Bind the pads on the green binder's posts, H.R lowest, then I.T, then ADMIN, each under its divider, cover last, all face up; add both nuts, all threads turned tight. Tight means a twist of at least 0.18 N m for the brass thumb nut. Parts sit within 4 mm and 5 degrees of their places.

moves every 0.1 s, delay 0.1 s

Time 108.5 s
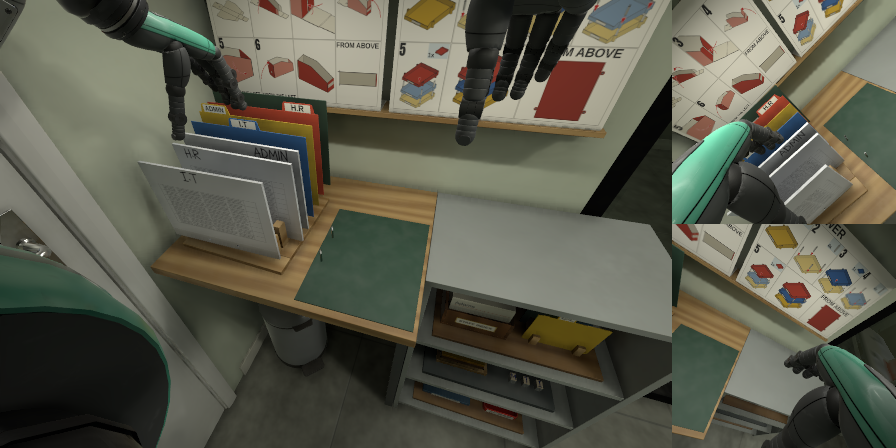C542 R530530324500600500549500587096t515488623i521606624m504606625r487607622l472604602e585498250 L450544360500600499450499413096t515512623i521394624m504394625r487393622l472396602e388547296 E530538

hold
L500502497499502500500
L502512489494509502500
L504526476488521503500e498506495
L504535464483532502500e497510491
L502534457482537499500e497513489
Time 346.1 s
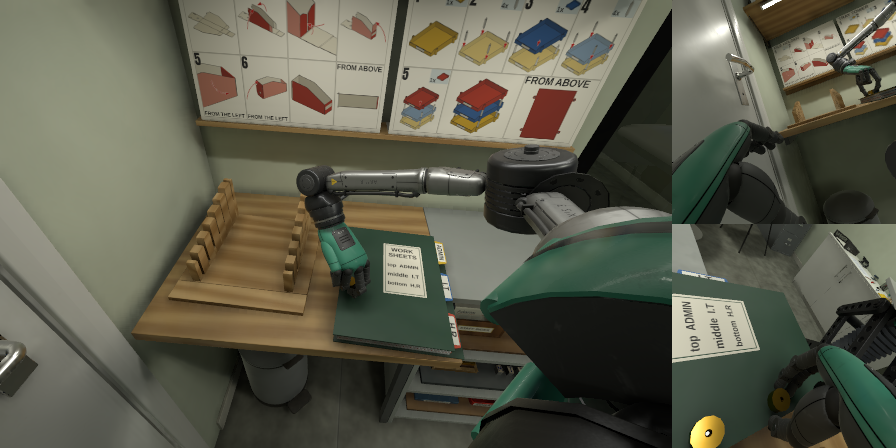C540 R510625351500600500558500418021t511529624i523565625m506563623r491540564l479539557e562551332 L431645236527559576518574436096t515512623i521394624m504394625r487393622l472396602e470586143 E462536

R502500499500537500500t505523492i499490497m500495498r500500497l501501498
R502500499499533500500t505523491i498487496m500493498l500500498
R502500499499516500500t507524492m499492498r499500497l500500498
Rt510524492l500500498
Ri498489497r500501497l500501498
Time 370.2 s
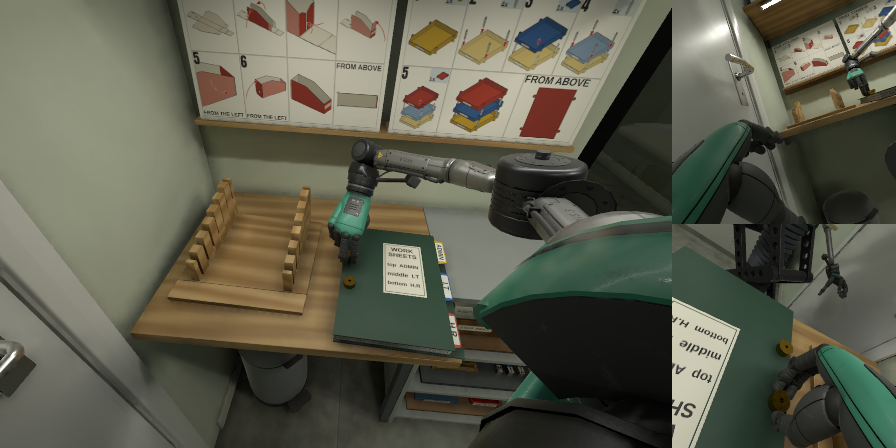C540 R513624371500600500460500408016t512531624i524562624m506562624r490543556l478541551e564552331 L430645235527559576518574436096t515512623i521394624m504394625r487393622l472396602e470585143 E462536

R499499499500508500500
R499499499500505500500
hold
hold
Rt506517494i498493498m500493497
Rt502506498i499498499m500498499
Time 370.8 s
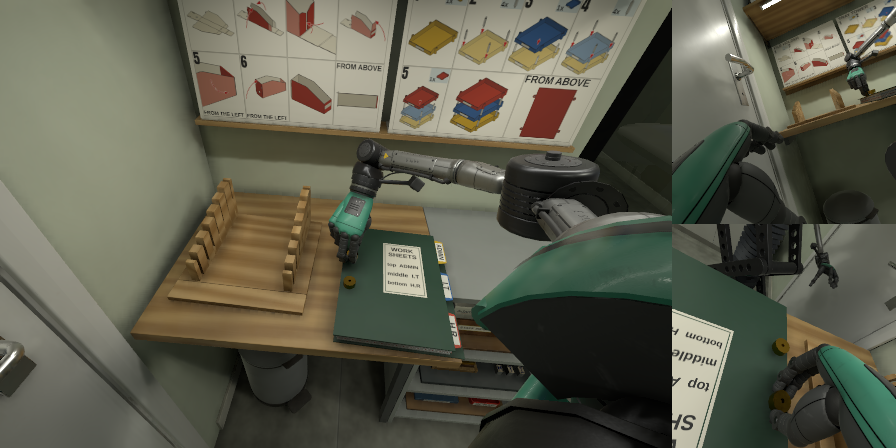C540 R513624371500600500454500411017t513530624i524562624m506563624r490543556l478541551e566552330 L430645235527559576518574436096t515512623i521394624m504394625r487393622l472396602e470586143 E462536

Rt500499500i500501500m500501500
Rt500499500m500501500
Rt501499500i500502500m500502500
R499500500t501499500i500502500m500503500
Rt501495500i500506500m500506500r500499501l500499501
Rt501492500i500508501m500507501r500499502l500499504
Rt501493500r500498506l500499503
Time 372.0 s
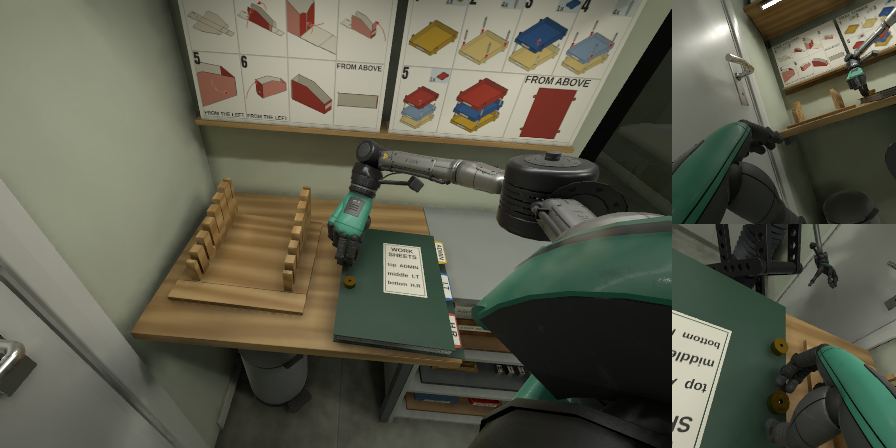C540 R513624371500600500454500411038t515520624i524573625m506573625r490539564l479539559e566552331 L431645236527559576518574436096t515512623i521394624m504394625r487393622l472396602e470586143 E462536

Rr500500502
R500498500r500501502
R500488499
R500479495500499500500
R498480483500495500500
R496490470500491500500
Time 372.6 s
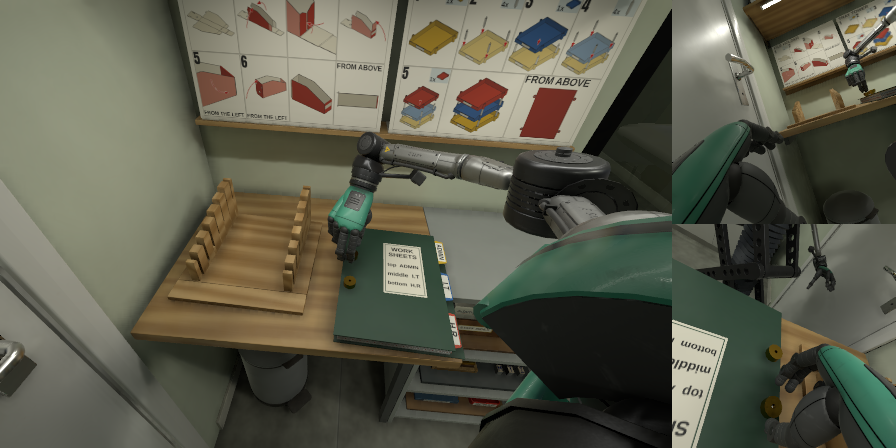C540 R513618368500600500456500410038t515520624i524573625m506573625r490540566l479539559e569550330 L431645235527559576518574436096t515512623i521394624m504394625r487393622l472396602e470586143 E462536

R495497461500488500500
R495501460499488500500
R496506469499491500500e507497497
R497511481499494500500
R499515492
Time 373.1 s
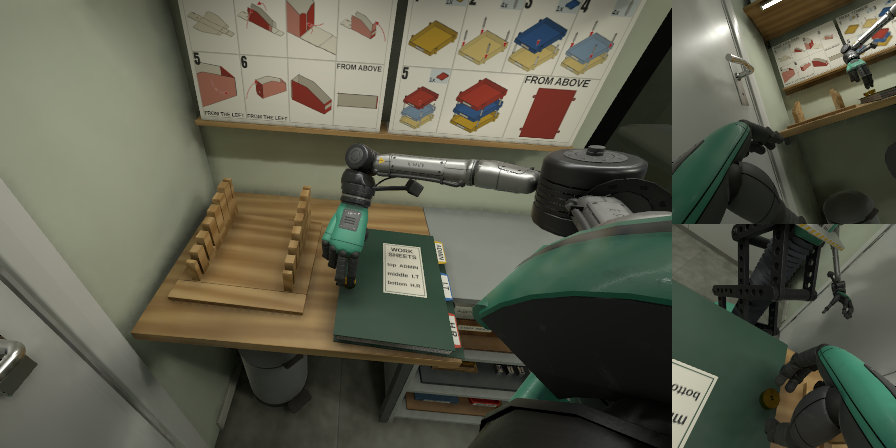C540 R510620352500600500472500404038t515520624i524573625m506573625r490540566l479539559e575549328 L430645236527559576518574436096t515512623i521394624m504394625r487393622l472396602e470586143 E462536

R500518497
R500512500
hold
hold
hold
Rt500505500i500495500m500495500
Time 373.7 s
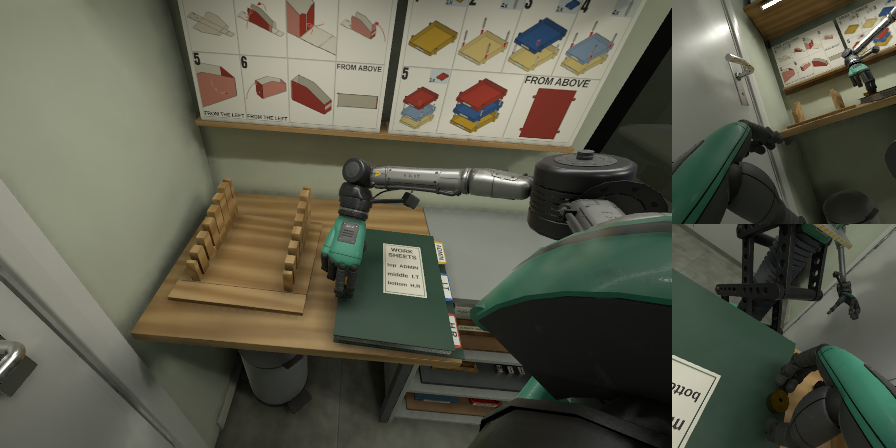C540 R510625351500600500473500404038t515520624i524573625m506573625r490540566l479539559e574550328 L430645236527559576518574436096t515512623i521394624m504394625r487393622l472396602e470586143 E462536

R501500500t500507500i500492500m500493500
Rt500511500i500488500m500488500
Rt500509500i500494500m500495500
Rt500503500i500495500m500495500
Rt501504498i499496498m500499499
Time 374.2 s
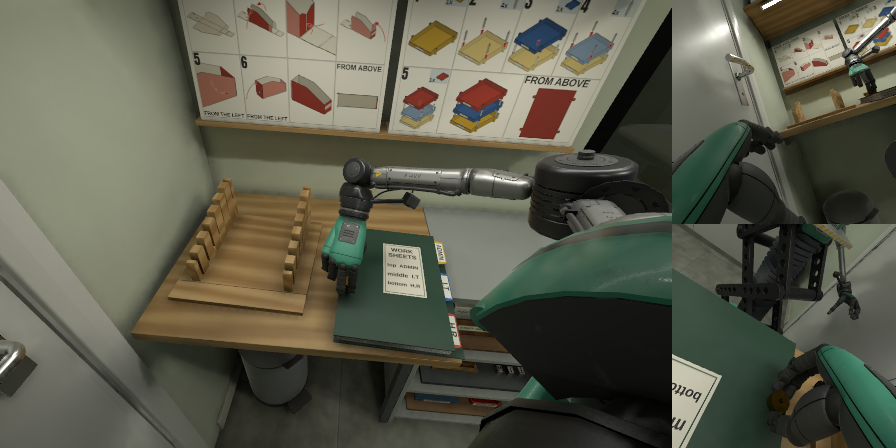C540 R510625351500600500473500404019t515528624i524563626m506562625r490540566l479539559e574550328 L430645236527559576518574436096t515512623i521394624m504394625r487393622l472396602e470586143 E462536

Rt502515495i498491497m499494497r500500497l500500498
Rt503525491i497486495m499490495
Rt503526490i497486495m499490495r500500497l501500497
Rt503526490i498484494m500490496r500500497
R499499499500503500500t503523492i498485495m500492497r500500497l501501497
R499499499500507500500t502518494i498488496m500495498r500500497
R500499499500508500500m500495498r500500497l500500498
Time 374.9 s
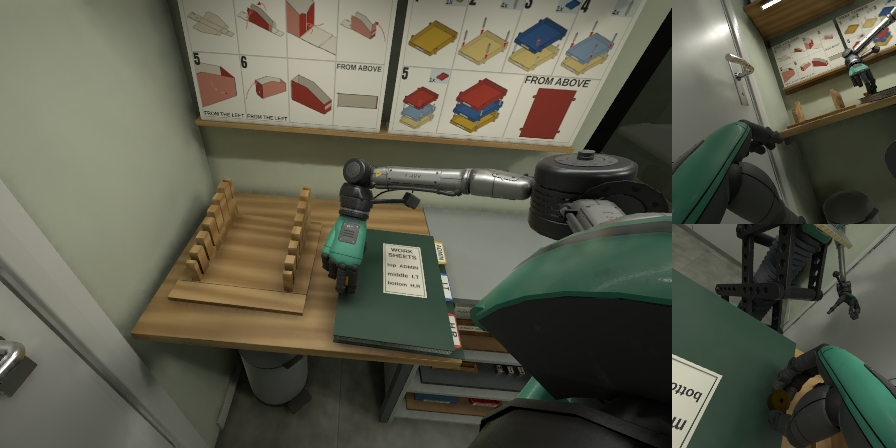C540 R510625351500600499470500405016t515530624i525562625m506560624r491540561l479540555e575550327 L430645236527559576518574436096t515512623i521394624m504394625r487393622l472396602e470586143 E462536

R500499499500508500500t503521493i497487496m500494498l500500498
R500499499500509500500t503519494i498488496m500494498r499501497l500500498
R499499499500509500500l500501498
R499499499500508500500t505520493
R500499500500508500500t506523492i498488496m500493497r500501499l500501499
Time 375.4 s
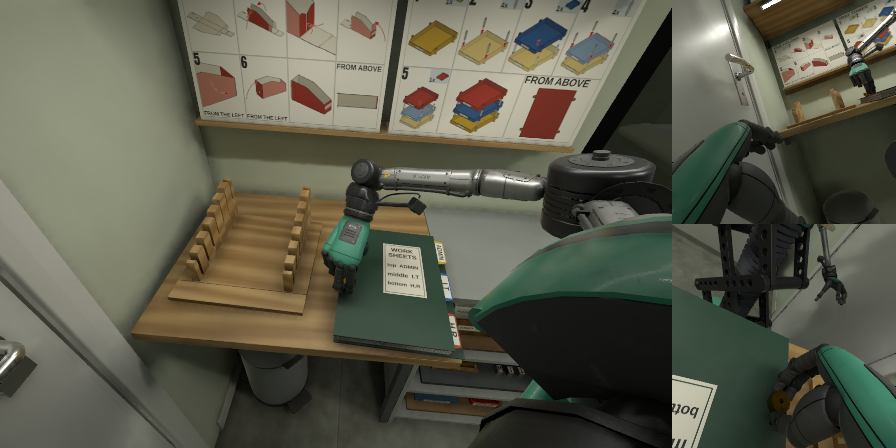C540 R510625351500600499457500410016t513530624i524562625m506560624r490541557l479540552e577549326 L430645236527559576518574436096t515512623i521394624m504394625r487393622l472396602e470586143 E462536

R500499499500509500500t506525491i497487496m500492497r500502499l500501499
R500499499501509500500t507526490i497486495m500491496
R499499499501509500500
R499499500500508500500t509525491
R499499500500508501500t509524491i497488495
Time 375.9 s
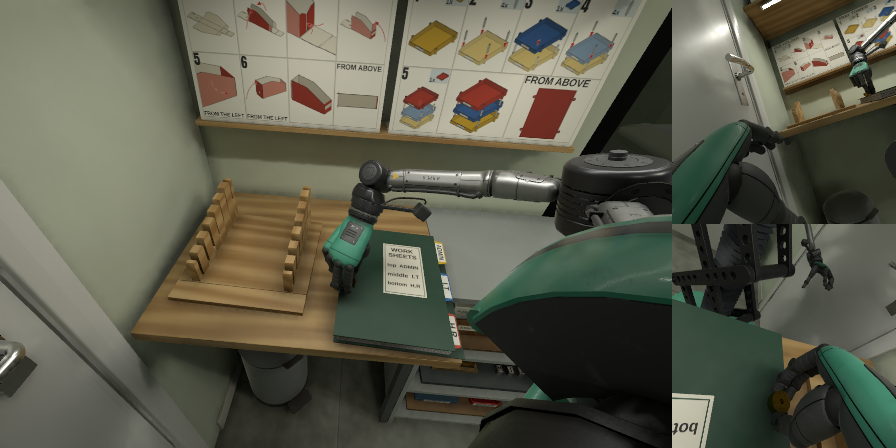C540 R510625351500600500444500417015t511530623i524561625m506560624r490543556l478541551e581548324 L430645236527559576518574436096t515512623i521394624m504394625r487393622l472396602e470586143 E462536

R500499500500508501500t510523492i497489496m499492497
R500499500500506500500t510522493
Rt511522493m499493497
Rt512521493i498490497
hold
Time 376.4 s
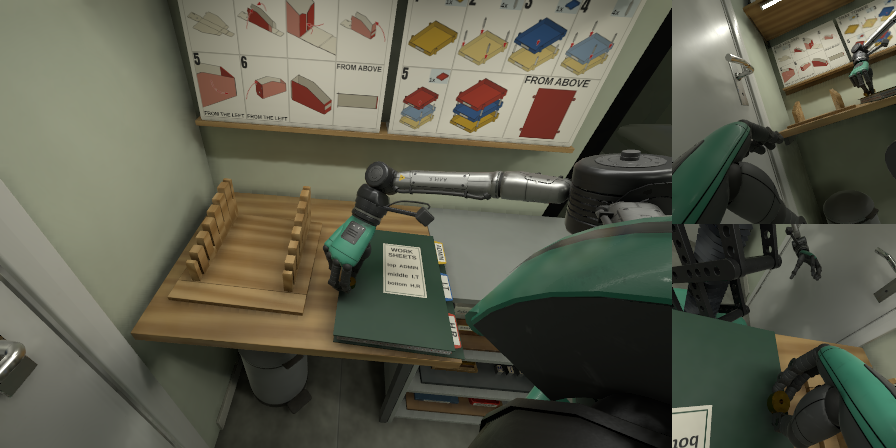C540 R510625351500600500436500423015t511530624i524561625m506560625r490543556l478541551e583547323 L430645236527559576518574436096t515512623i521394624m504394625r487393622l472396602e470586143 E462536

Rt509515496i499492498m500495498
R500499499t503505499i500497499m500498499
Rt499499500i500500499m500501500
Rt499499500i499501500m500502500
Rt500499500i499502500m500502500
Rt501498500i500502500m500503500
Rt502495500i500506500m500506500r500499501l500499501
Rt504492500i500509500m500509500r500497503l501498503
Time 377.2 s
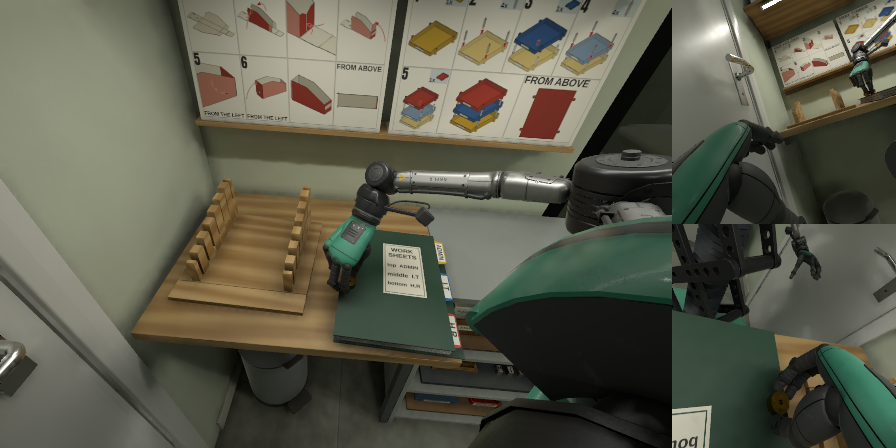C540 R510624351500600500436500423021t510527624i523563625m506563625r490543556l478541551e583547323 L430645236527559576518574436096t515512623i521394624m504394625r487393622l472396602e470586143 E462536

Rt504495500r500498506l501498505
Rm500504501
Ri500502500m500502500r500500503
Rm500502500r500500502l500500502
Rr500500502
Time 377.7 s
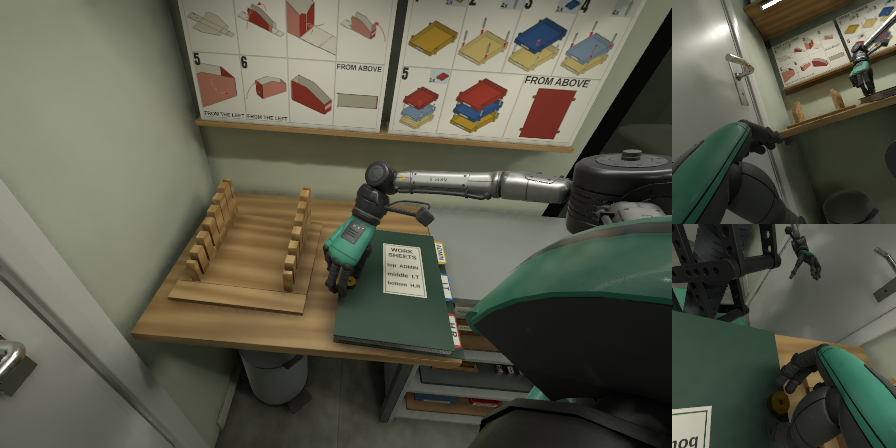C540 R510624351500600500436500423038t514521624i523573625m506574625r490540564l478539557e583547323 L430645236527559576518574436096t515512623i521394624m504394625r487393622l472396602e470586143 E462536

Rr500500502l500500502
R500498500r500500502
R500491500r500500502l500500502
R500482500500499500500
R501474499500496500500
R503469498500492500500
R507467495500487500500
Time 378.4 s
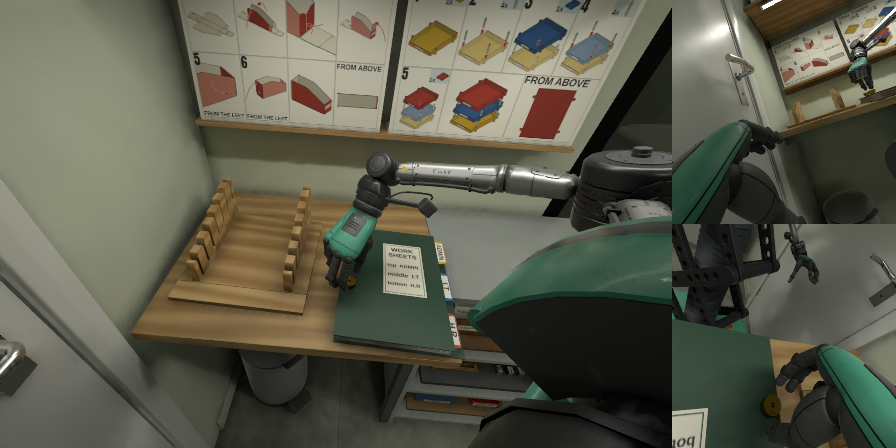C540 R510618351500600500438500422038t514521624i523573625m506574625r490540566l478539559e584546322 L430645236527559576518574436096t515512623i521394624m504394625r487393622l472396602e470586143 E462536

R511467493500484500500
R517469489500482500500
R522472486500481499500
R526475483500481499500
R529478481499481499500
